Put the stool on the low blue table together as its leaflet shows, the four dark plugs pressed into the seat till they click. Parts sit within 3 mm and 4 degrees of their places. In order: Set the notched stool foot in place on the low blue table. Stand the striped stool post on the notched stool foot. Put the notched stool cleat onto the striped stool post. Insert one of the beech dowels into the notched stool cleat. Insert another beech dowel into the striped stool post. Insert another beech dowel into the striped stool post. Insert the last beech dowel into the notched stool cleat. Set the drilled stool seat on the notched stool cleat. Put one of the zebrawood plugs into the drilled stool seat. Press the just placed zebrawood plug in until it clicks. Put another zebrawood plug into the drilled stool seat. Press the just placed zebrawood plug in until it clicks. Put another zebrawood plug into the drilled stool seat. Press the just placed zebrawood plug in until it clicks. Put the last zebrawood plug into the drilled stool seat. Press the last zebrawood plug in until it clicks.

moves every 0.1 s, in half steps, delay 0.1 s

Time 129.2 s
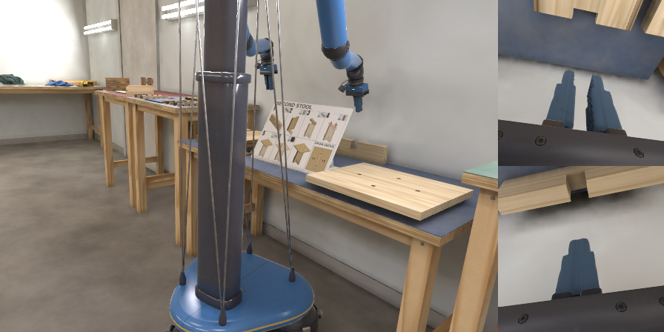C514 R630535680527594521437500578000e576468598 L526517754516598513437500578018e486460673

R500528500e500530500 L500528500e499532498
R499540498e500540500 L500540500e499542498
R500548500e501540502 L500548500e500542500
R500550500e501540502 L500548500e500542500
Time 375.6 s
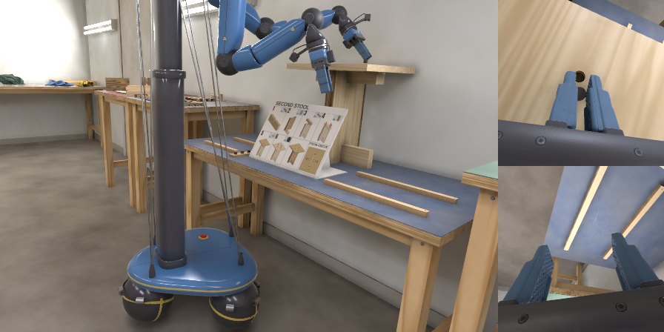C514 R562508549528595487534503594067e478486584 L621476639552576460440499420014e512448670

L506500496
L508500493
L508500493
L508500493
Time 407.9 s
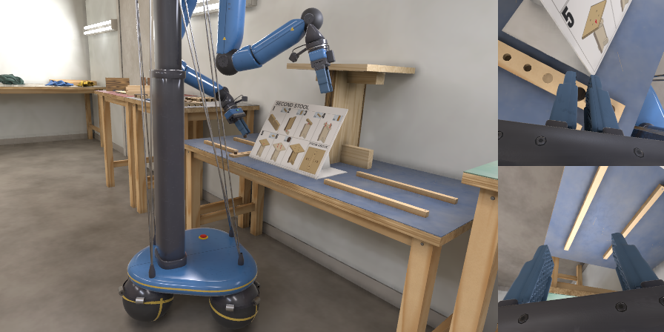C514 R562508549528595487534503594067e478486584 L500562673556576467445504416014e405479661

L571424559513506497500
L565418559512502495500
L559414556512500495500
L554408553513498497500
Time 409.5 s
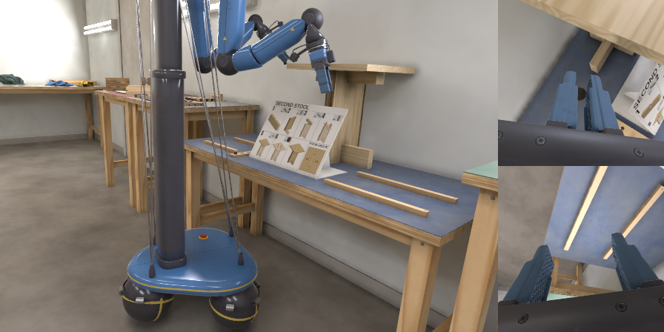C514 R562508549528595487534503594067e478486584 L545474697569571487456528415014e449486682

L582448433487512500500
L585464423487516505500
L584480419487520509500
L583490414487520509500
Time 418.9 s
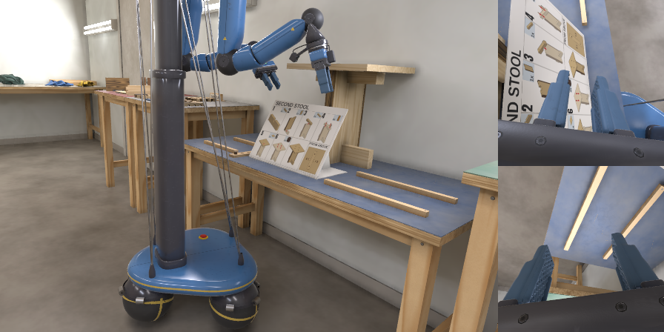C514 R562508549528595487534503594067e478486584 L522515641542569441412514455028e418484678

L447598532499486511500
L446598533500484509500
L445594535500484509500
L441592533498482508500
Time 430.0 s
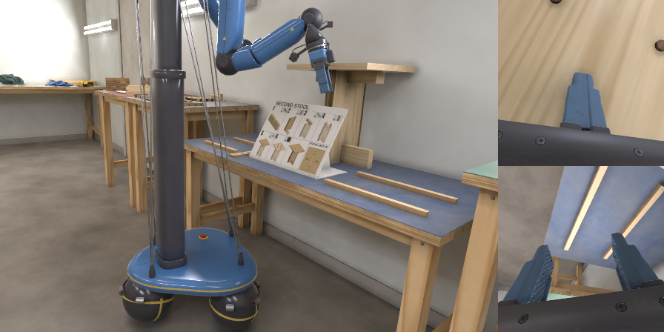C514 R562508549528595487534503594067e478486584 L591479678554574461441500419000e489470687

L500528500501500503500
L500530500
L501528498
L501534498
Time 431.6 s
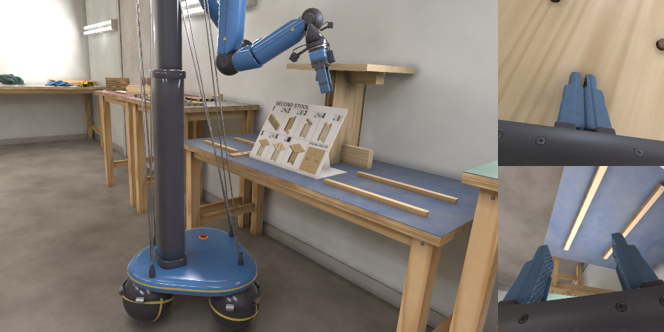C514 R562508549528595487534503594067e478486584 L591478679553575461441500420019e489470688

L474448521499496502500
L465456534499494502500
L450470551498488504500
L435484568497480505500
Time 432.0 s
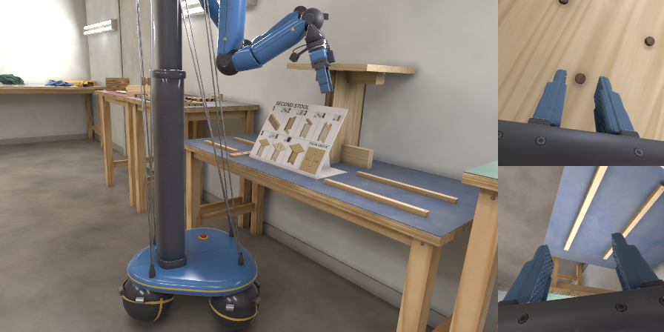C514 R562508549528595487534503594067e478486584 L583469686554576463445499416034e488470691

L428490574498478504500
L426490573500478500500
L424490574502480501500
L424492574505480503500
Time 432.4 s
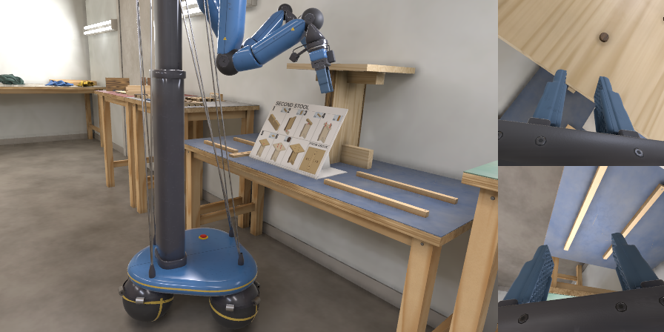C514 R562508549528595487534503594067e478486584 L566466703559576473460498408034e478475695

L423496571506478505500
L426500564507480508500
L454500540506488505500
hold
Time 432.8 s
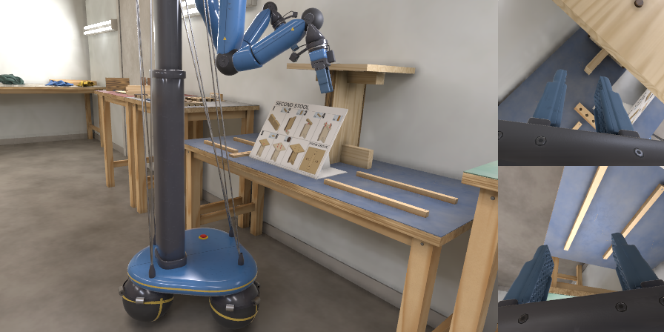C514 R562508549528595487534503594067e478486584 L551465716559579484473501404034e471478697

hold
hold
L500500500
hold
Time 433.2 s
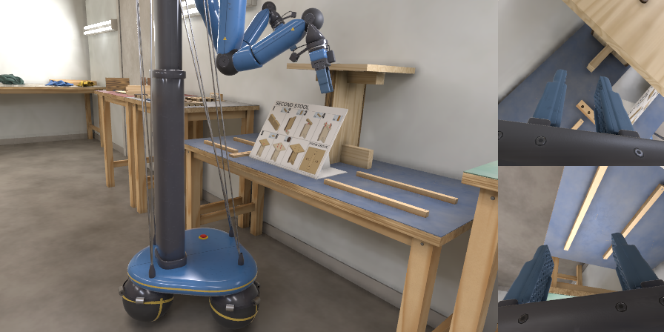C514 R562508549528595487534503594067e478486584 L552466716559579485473502404034e471478697

L496500503
hold
hold
hold
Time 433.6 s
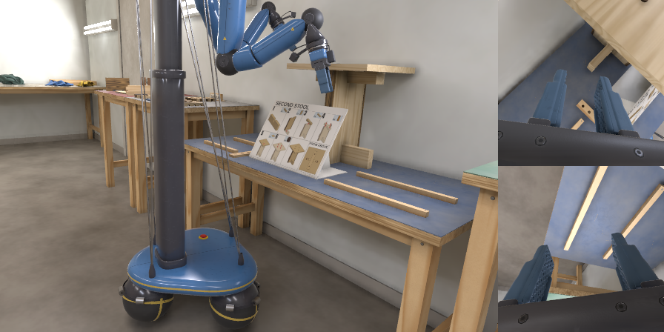C514 R562508549528595487534503594067e478486584 L551466716559579485473502404034e470478697

hold
hold
hold
hold
hold
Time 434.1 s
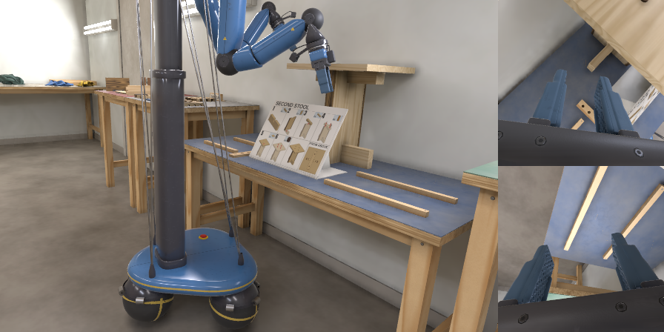C514 R562508549528595487534503594067e478486584 L551466716559579485473502404034e470478697

hold
hold
hold
hold
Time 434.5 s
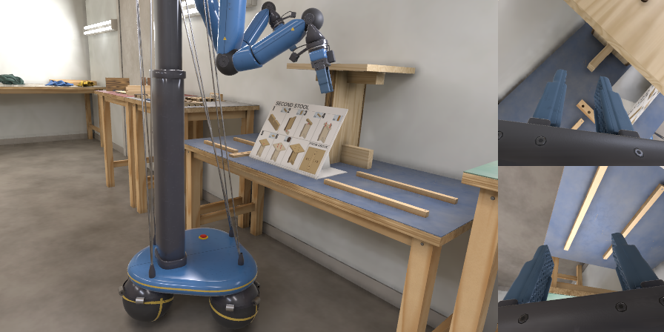C514 R562508549528595487534503594067e478486584 L551466716559579485473502404034e470478697

done
